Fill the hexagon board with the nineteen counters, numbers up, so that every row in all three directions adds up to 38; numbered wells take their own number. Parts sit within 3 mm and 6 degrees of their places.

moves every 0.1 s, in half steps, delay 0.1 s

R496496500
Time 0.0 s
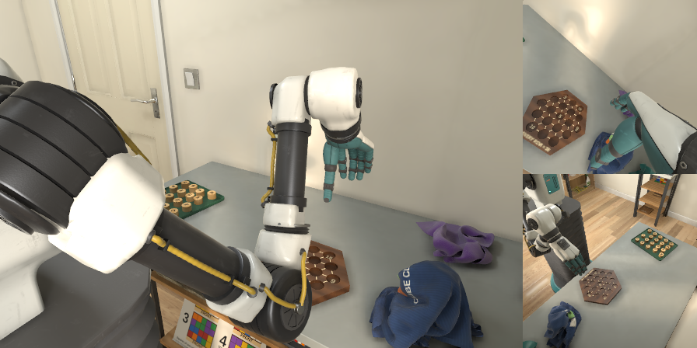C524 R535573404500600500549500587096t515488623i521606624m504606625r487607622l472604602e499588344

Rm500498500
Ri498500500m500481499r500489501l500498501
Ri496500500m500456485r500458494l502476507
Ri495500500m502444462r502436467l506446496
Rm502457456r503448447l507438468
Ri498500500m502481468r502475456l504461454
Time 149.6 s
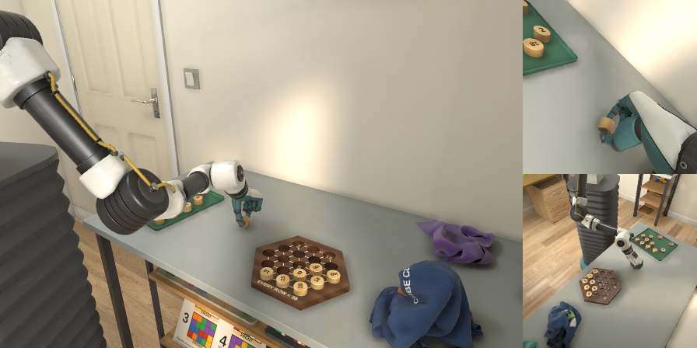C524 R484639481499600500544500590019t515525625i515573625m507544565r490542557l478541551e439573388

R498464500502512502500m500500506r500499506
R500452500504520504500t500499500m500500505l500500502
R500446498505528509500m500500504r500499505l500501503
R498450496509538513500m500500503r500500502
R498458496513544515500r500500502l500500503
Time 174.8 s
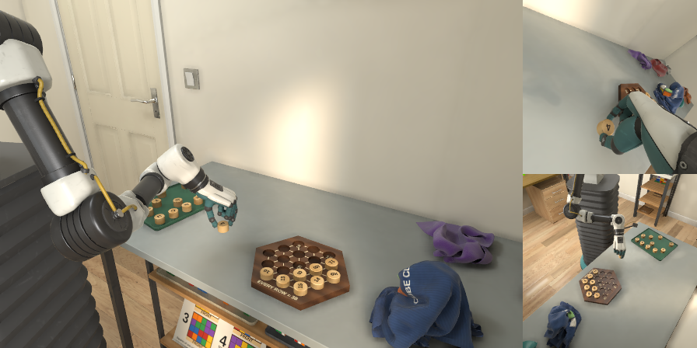C524 R472627456499600500599501512016t514525624i515566625m506545563r490542556l478541551e428576374

R563498446498560498500
R563498446500560500500
R563498446500560500500
R563498444498560500500
R563500446498560500500
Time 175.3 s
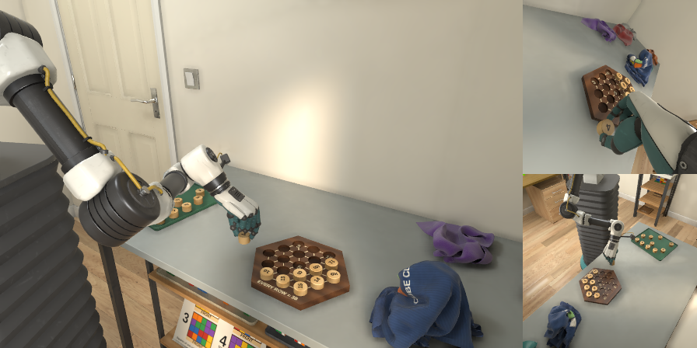C524 R488627442500600501593500463016t514525624i515566625m506545563r490542556l478541551e441568374

R563500446500560500500
R561500447500558500500
R555500453498552500500
R546500460498544500500
R537502465498536500500
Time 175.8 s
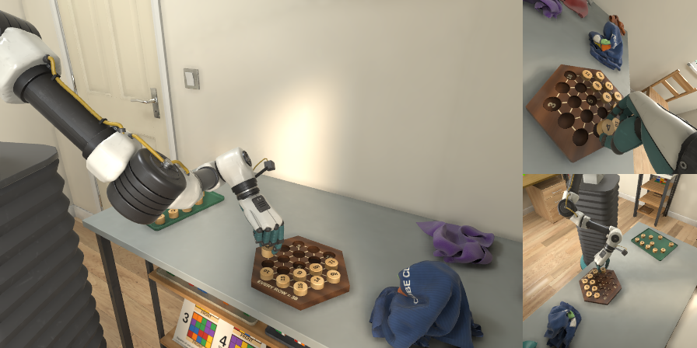C524 R503628429500600500565501424016t514525624i515566625m506545563r490542556l478541551e451559378

R528500474500528500500
R520500482500522500500
R513498489500514498500
R507498491498508498500
R503502494500504500500
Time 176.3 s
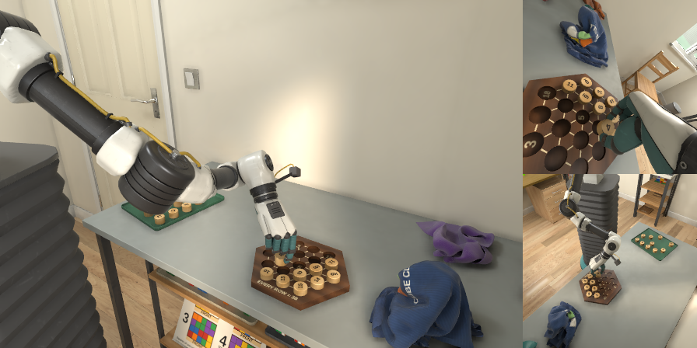C524 R510629423500600500545500411016t514525624i515566625m506545563r490542556l478541551e454558381

R500508498500502500500
R500514500
R498514502
R498510500
R498504502
